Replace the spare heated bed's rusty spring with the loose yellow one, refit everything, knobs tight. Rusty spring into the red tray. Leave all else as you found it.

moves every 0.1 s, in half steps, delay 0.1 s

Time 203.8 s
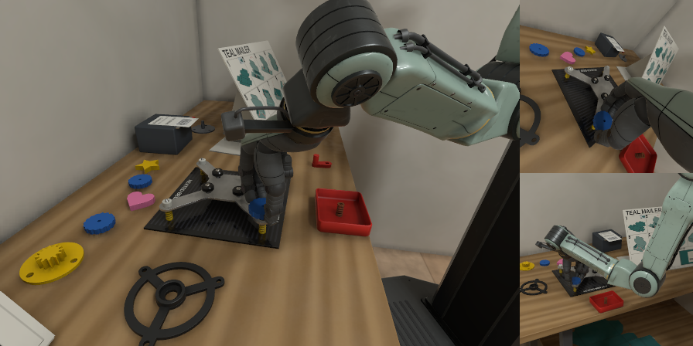C529 R508561340500600500463500593042t519524649i531586650m508586650r486552568e598521353

R502476501505426493500t500497500i500503500m500502500
R503482502509426491500t500495500i500505500m500506500r500499503
R503490502514428488500t500496500r500497507
R504494501519432484500t500498500r500497508
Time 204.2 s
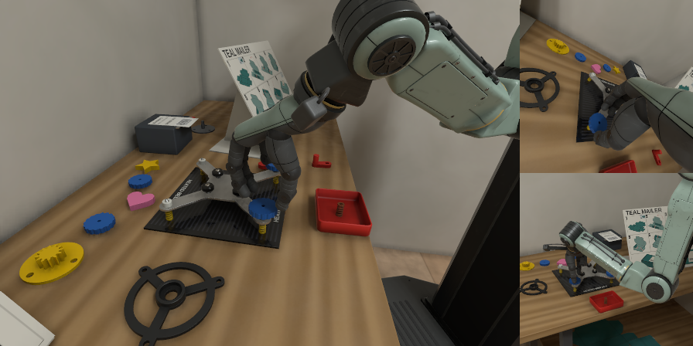C529 R509557341504600506418500557049t520521649i531590650m508590650r487551569e607524359

R504494501520432482500r500498508
R506496502521432481500
R508496503523432482500t500501500r500500503
R508496503523434482500m500499499
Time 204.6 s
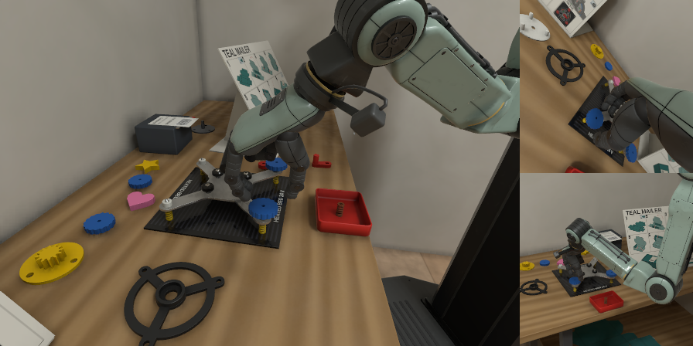C529 R510555342510596526401508509052t519520649i531591650m508592650r487548578e609524361

R508496503520436482500r500500501
R506498502515448486500
R502504501507474493500
R500510500
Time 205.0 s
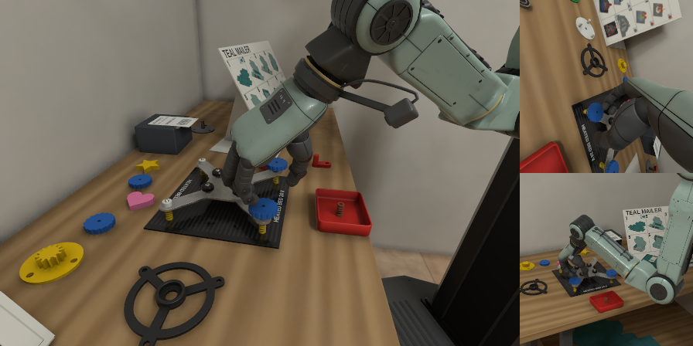C529 R511555343505590543407520469051t520521649i531591650m508591649r487548579e610524362

R500510500
R499506504
R501506513501500498500
R501506520i500501501
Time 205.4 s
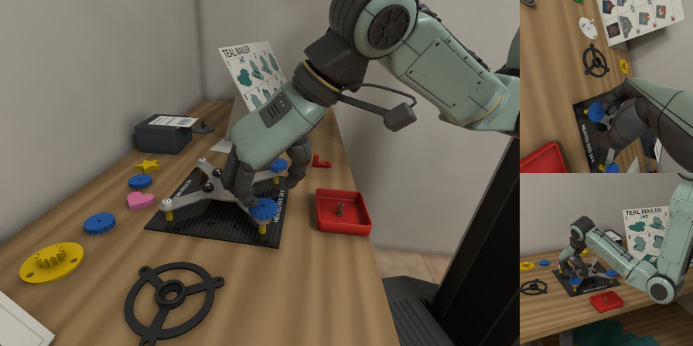C529 R511556343505590543407520468050t520521649i531590649m508591649r487548579e610524362

R505506523i500501501
R512506521
R518506516
R522506511i500502500
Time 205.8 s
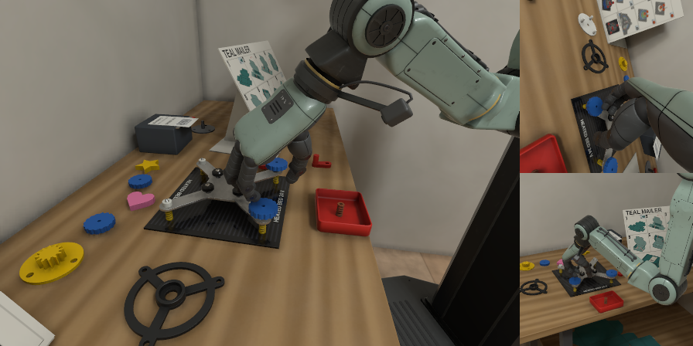C529 R512555347505590543407520468051t520521649i530591650m508591649r487548579e612524363

R523508506i501501500
R519508501i501500500
R513506499
hold
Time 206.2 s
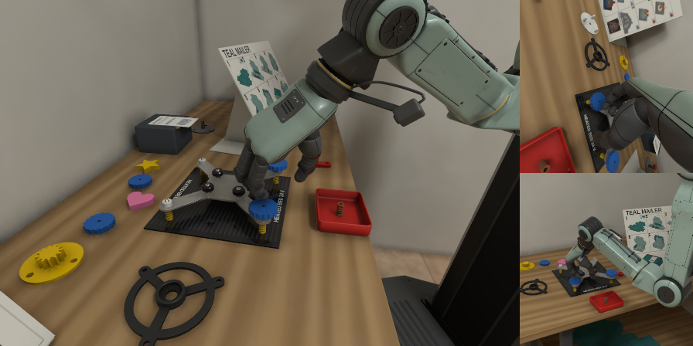C529 R516556348505590543407520468051t520521649i530592650m508591649r487548579e615525364

Ri502500500
hold
R506506499i502500500
R513506492
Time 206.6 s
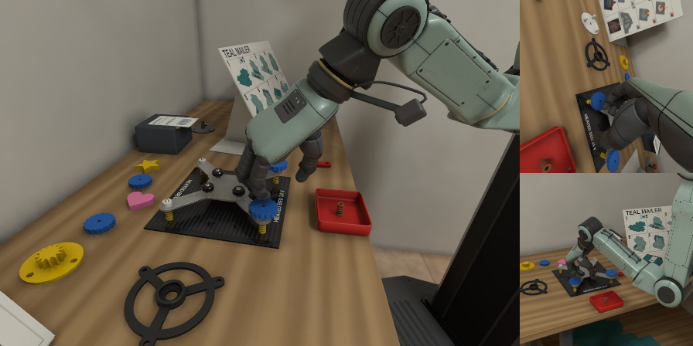C529 R516556348505590543407520468051t520521649i531591650m508591649r487548579e616525364

R516506487
R514506483
R509506480i501501501
R503506478
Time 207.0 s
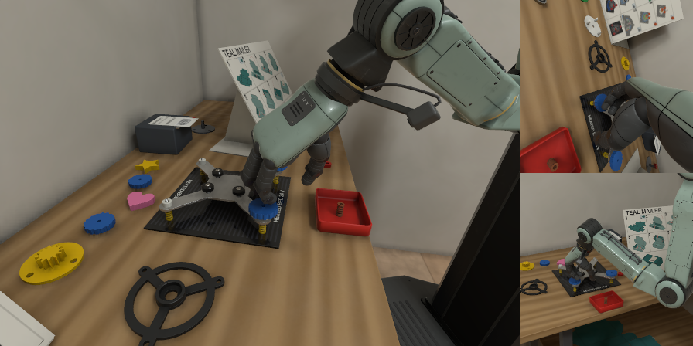C529 R518556345505590543407520468051t520521649i531591650m508591649r487548579e617525364

R498506479
R492508480
R487506484i501502500
R483506490
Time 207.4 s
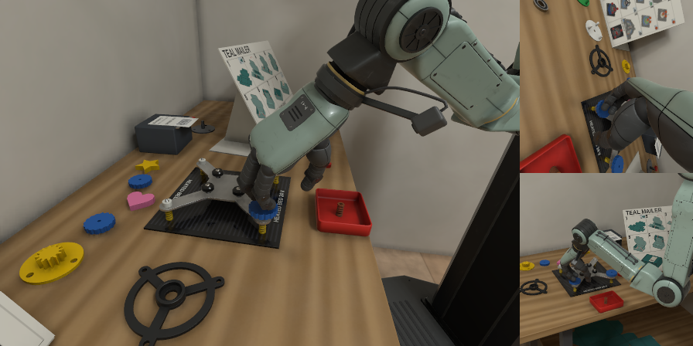C529 R517556341505590543407520469050t520521649i530589650m508591649r487548579e615525363

R481506496i502505501
R480504501
R480504508i502508501
R482506514
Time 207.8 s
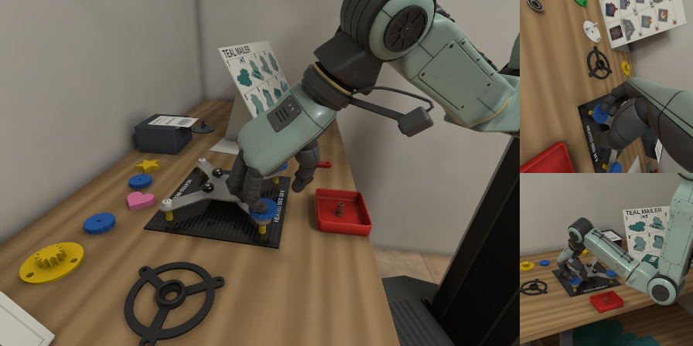C529 R514556340505590543407521468049t520521649i531587650m508591649r487548579e611524362

R487506518i501508500
R494508523i500508501
R498508523
R505508523i500507501
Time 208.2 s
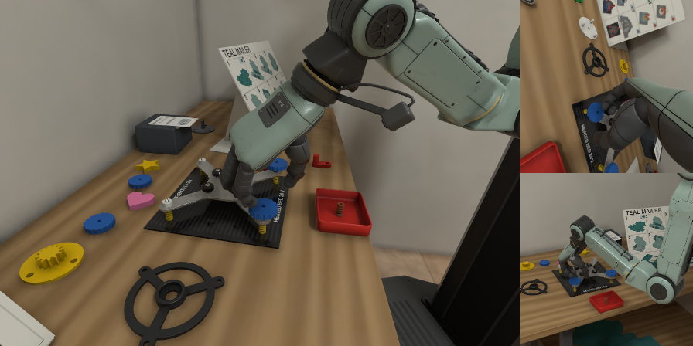C529 R511556343505590543408520468051t520521649i532591650m508591649r487548579e610524362

R512508521i500506500
R517508517
R520508514i500502500
R521508508
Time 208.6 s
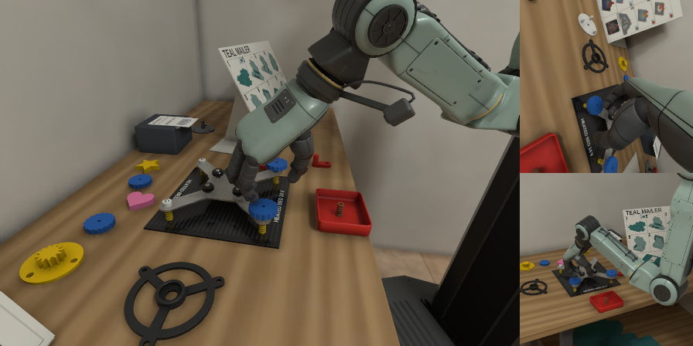C529 R513555347504590542407520468054t520521649i530597650m508591649r487548579e612524363

R523510502i501497500
R525510493i502495500
R524508487i502493500
R518508481i503494500
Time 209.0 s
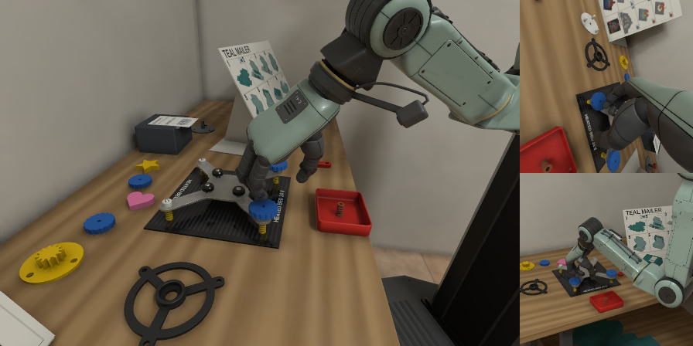C529 R517556348504590543407519469053t519521649i529595650m508591649r487548579e616525364

R512506479
R505506479i502498500
R499506480i502498500
R494506481
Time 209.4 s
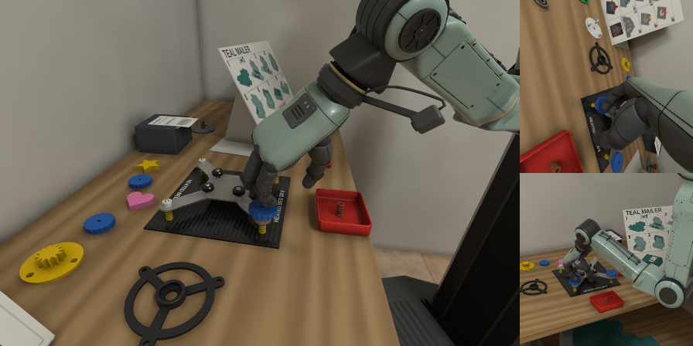C529 R518556344505590543407520469051t519521649i531591650m508591649r487548579e617525364

R488506482
R485506487
R483504493i501504501
R480504501i501506501
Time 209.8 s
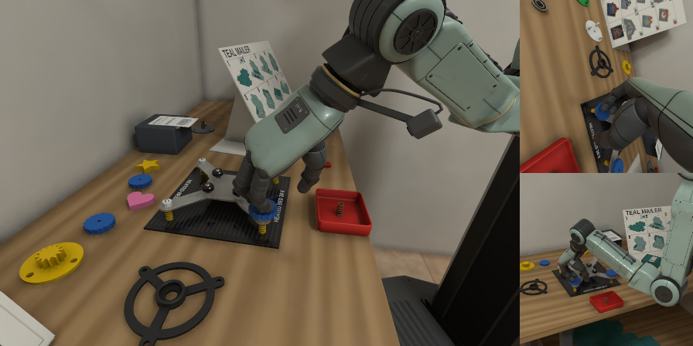C529 R516556340505590543407521468048t519521649i531586649m508591649r487548579e613524363

R478504507i501507501
R481504513i501508501
R487506518i500507501
R492506521i500507501
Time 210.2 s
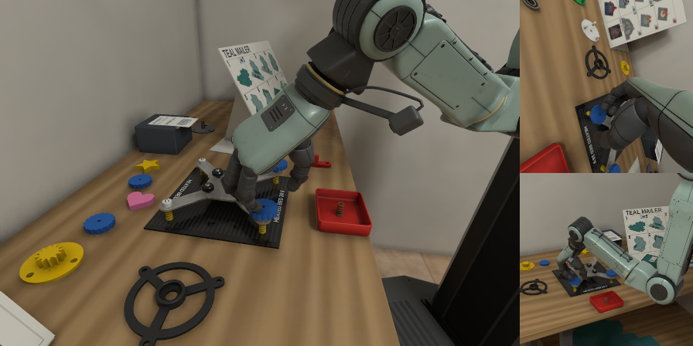C529 R511556341505590543408520468050t520521649i532589650m508591649r487548579e610524361

R498506523
R503508524i500506501
R509508521
R514508518
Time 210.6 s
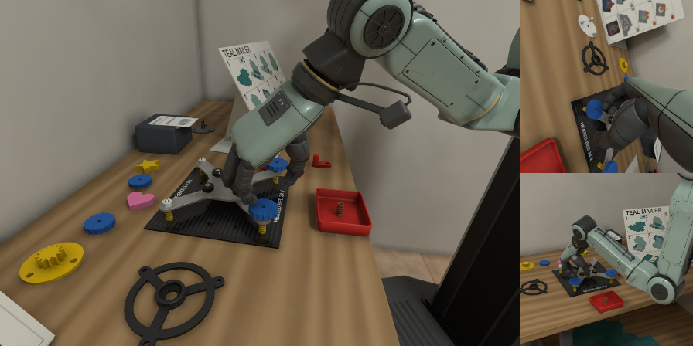C529 R511556346505590542407520468051t520521649i531592650m508591649r487548579e610524362

R518508516i500503500
R522510511i500501500
R525510503i500498500
R525510496i501496500
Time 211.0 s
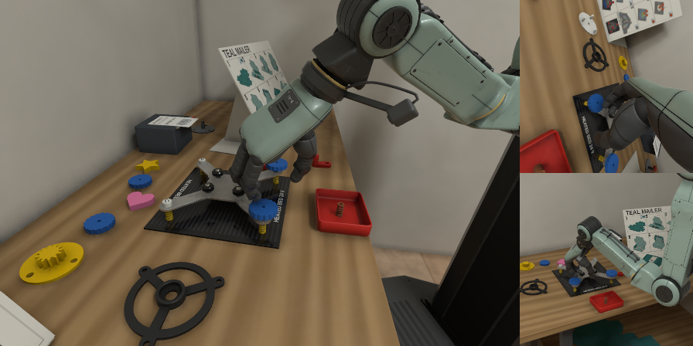C529 R514556348504590543407519468054t520521649i529598650m508591649r487548579e614525364

R524508490i502495500
R519508484i502496500
R512506479i503498500
R506506477
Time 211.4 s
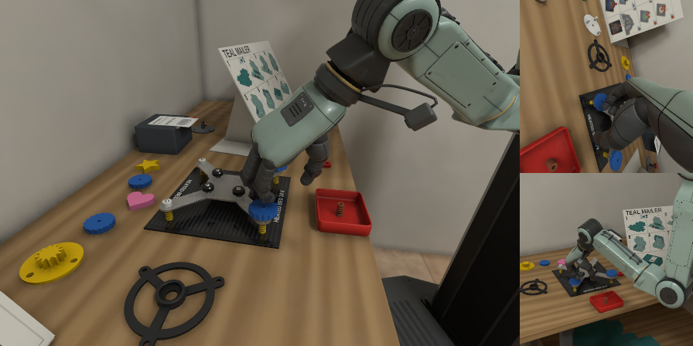C529 R518556346505590543407520468051t519521649i529591650m508591649r487548579e617525365

R501506478
R497506480
R491506481i502501500
R486506485
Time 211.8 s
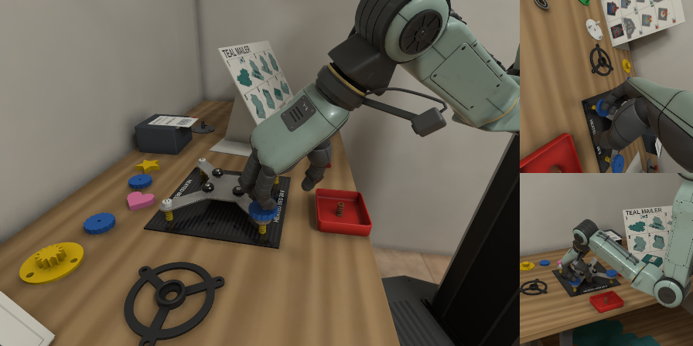C529 R518556342505590543407520468050t519521649i530589650m508591649r487548579e616525364

R481506492i502503501
R480504498i502505501
R480504503i502507501
R482506512i501508501
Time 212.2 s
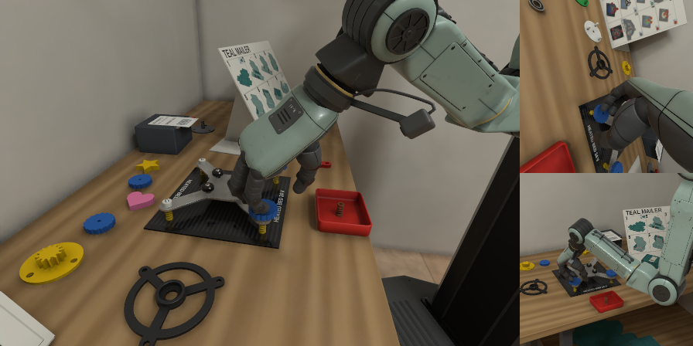C529 R514556340505590543407521468048t519521649i532586649m508591649r487548579e611524362

R486506517i500508501
R491506520i500508501
R495508524i500507501
R501508523
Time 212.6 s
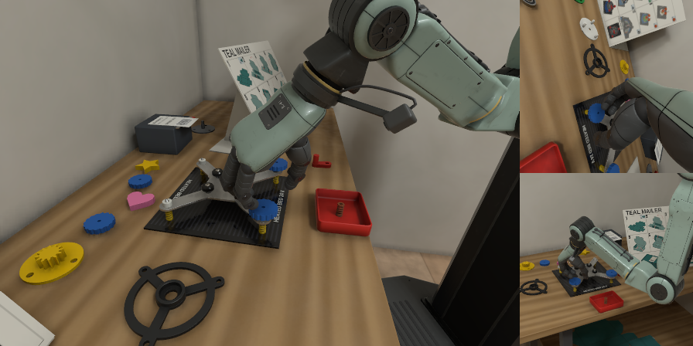C529 R511556343505590543408520468051t520521649i532591650m508591649r487548579e610524362

R507508522i500505501
R512508521i500504500
R517508517
R522510511i500502500
